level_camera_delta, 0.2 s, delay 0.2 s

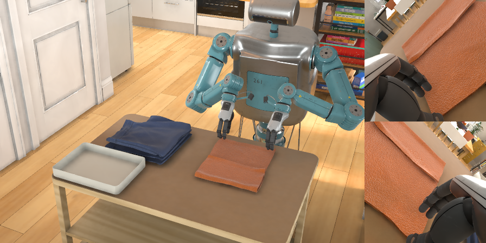R 185 990 1742, -2 100 -3, -43 -4 -90, 40, tips 15 20 125, 21 74 125, 4 75 125. L 368 991 1655, -1 100 -3, 42 4 91, 40, tips 15 -20 124, 21 -74 126, 4 -74 125. Base. Camera 1829, 0 47 88, 100 0 0

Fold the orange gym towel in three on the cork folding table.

R497523502501500500501t500500500 L500523501501500500499t500500500m500500500 B500500500
